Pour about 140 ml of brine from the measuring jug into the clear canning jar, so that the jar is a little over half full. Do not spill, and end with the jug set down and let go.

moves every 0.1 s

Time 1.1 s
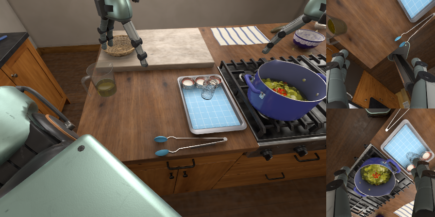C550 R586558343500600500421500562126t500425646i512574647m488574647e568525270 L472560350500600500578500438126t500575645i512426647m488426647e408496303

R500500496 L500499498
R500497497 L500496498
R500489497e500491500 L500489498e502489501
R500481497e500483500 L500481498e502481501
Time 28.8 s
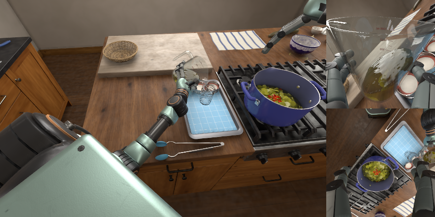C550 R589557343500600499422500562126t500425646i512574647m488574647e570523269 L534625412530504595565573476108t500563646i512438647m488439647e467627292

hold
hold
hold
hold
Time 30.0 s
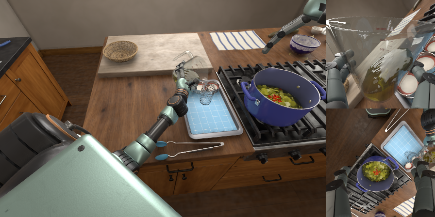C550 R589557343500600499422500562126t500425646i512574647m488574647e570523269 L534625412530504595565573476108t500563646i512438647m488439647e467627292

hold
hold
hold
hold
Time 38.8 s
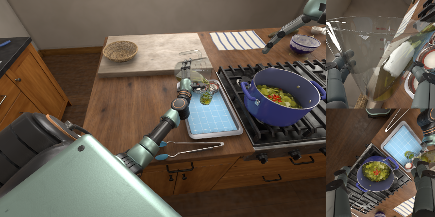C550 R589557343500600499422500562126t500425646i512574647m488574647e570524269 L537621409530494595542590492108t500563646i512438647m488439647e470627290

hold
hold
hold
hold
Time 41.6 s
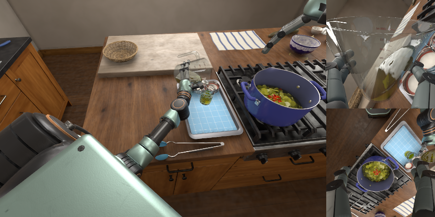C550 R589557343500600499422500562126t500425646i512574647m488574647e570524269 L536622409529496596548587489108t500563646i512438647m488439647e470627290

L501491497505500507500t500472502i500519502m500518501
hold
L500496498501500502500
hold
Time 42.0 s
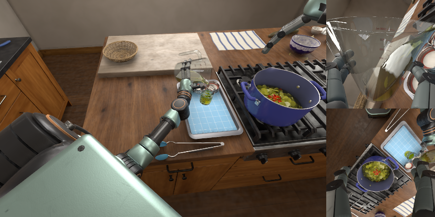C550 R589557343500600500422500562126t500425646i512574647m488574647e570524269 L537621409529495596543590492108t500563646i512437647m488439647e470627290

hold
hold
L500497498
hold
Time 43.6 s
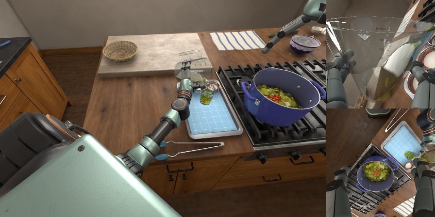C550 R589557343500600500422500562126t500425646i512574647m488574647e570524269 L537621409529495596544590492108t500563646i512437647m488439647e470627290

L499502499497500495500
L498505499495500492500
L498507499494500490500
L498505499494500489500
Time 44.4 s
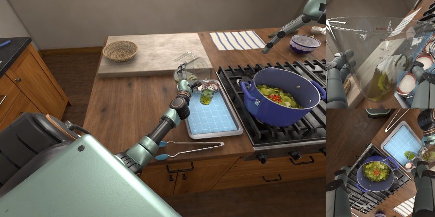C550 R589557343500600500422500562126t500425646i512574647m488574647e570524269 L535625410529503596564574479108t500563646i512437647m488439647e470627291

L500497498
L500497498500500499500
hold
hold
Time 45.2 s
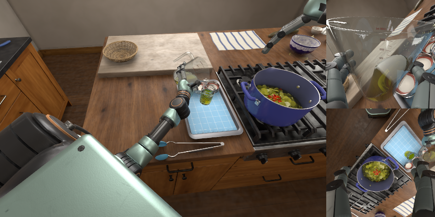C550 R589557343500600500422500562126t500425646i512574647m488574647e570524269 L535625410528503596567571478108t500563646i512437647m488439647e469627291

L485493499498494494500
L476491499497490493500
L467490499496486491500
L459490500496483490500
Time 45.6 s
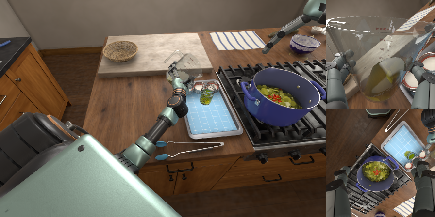C550 R589557343500600500422500562126t500425646i512574647m488574647e570524269 L523622411513506599577562486108t500563646i512437647m488439647e467628290

L450492500496479488500
L444493499497477487500
L439495499498475487500
L438496499500476488500
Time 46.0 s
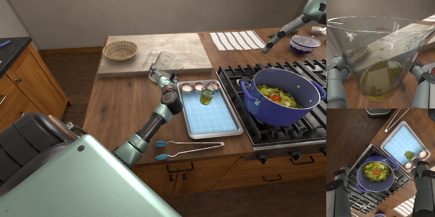C550 R589557343500600500422500562126t500425646i512574647m488574647e570524269 L499621411482511598588547511108t500562646i512437647m488439647e461628292

L435498498502476488500
L433499497503476488500
L433501497503476488500
L434503496504476488500
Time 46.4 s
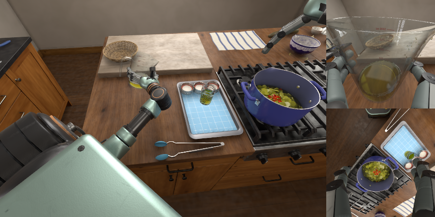C550 R589557343500600500422500562126t500425646i512574647m488574647e570524269 L471622410454513588586530541108t500562646i512437647m488438647e450626297

L434507494505476488500
L435510493505476488500
L440514493505477489500
L446517494505479491500
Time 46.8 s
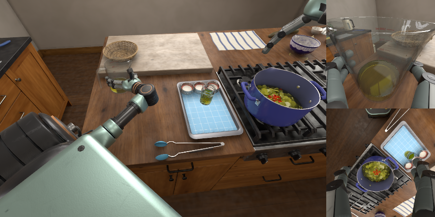C550 R589557343500600500422500562126t500425646i512574647m488574647e571524269 L445628408430518569571512569108t500562646i512436647m488438646e438621303

L455519495505481492500
L463520495505484494500
L473520496504488496500
L483519496503492497500
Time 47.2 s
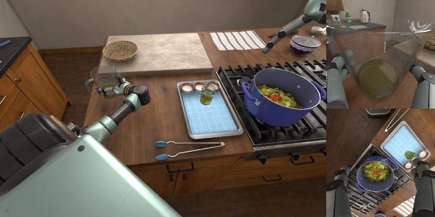C550 R585559344500600500423500563126t500425646i512574647m488574647e566526271 L427639410420520556557502582108t500562646i512436647m488438646e431620310

L491514497502495498500i500521502m500521502
L496509497
L499503498
hold
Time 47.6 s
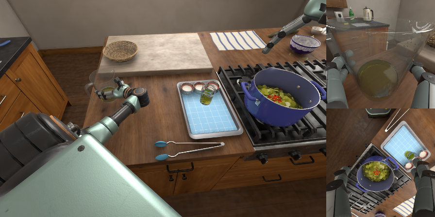C550 R590557343500600500422500562126t500425646i512574647m488574647e571524269 L429641406417520553554500584108t500562646i512436647m488438646e437618307

hold
L501499498
hold
L500499498
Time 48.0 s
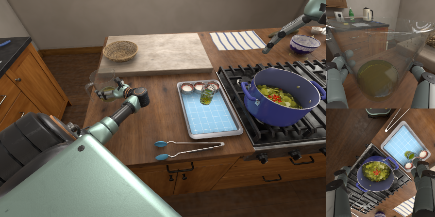C550 R590557343500600500422500562126t500425646i512574647m488574647e571524269 L429641406417520553554500584108t500562646i512436647m488438646e437618307

hold
hold
L500500498t500487502i500511502m500510502
Lt500499500i500500501m500500501
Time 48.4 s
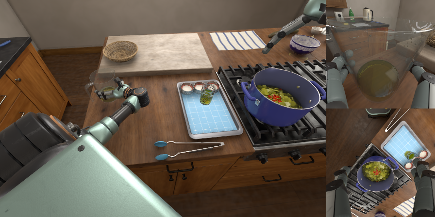C550 R589557343500600500422500562126t500425646i512574647m488574647e571524270 L429641406417520553554500584109t500562646i512436647m488438646e437618307

Lt500501500i500498500m500499500
Lt500502500i500498500m500498500
Lt500503501i500497500m500497500
Lt500508500i500493500m500492500
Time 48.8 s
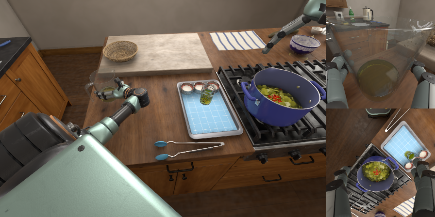C550 R589557343500600500422500562126t500425646i512574647m488574647e571524270 L429641406417520553554500584116t500566646i512432647m488434647e437618307

Lt500510500i500493500m500491500
hold
Lt500503500
hold
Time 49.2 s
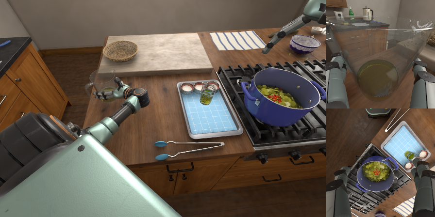C550 R589557343500600500422500562126t500425646i512574647m488574647e571524270 L429641406417520553554500584126t500575646i512426646m488426646e437618307

hold
L501498498
L503497496
L507496494
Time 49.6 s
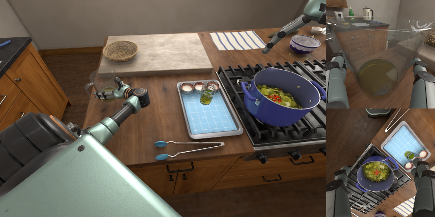C550 R589557343500600500422500562126t500425646i512574647m488574647e571524270 L429641405417520553554500584126t500575646i512426647m488426646e437619307

L512495491
L518493487
L525491482
L530488477
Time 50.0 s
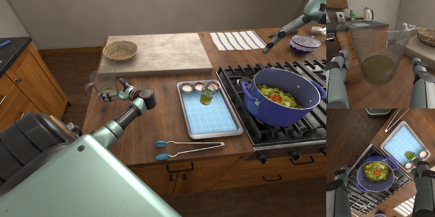C550 R589557343500600500422500562126t500425646i512574647m488574647e571524270 L438639400418520553554500584126t500575646i512426647m488426646e441621304

L531486475
L527485476
L520487480
L513489484
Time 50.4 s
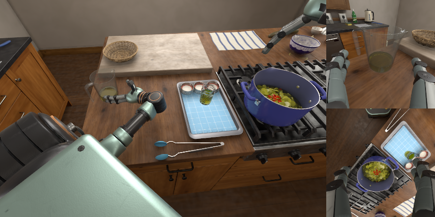C550 R589557343500600500422500562126t500425646i512574647m488574647e570524270 L448633391418520553554500584126t500575646i512426647m488426646e447625298

L507493490
hold
hold
L500498499
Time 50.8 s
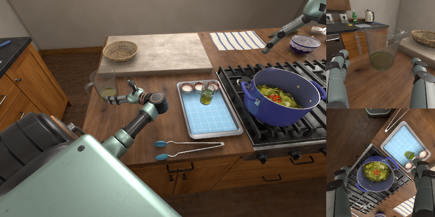C550 R589557343500600500422500562126t500425646i512574647m488574647e570524270 L449633390417520553554500584126t500575646i512426647m488426646e448626296

hold
hold
hold
hold
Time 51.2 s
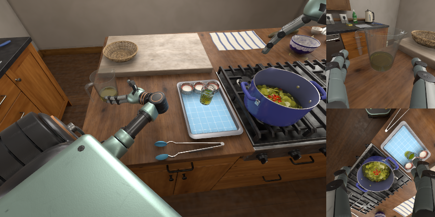C550 R589557343500600500422500562126t500425646i512574647m488574647e570524270 L449632390417520553554500584126t500575646i512426647m488426646e448626296

hold
hold
hold
hold
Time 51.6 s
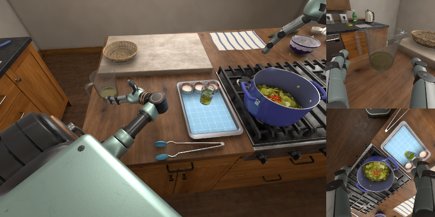C550 R589557343500600500422500562126t500425646i512574647m488574647e570524270 L449632390417520553554500584126t500575646i512426647m488426646e448626296

hold
hold
hold
hold
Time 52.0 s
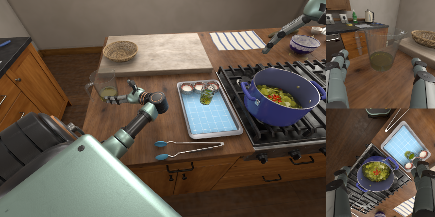C550 R589557343500600500422500562126t500425646i512574647m488574647e570524270 L449632390417520553554500584126t500575646i512426647m488426646e448626296

done
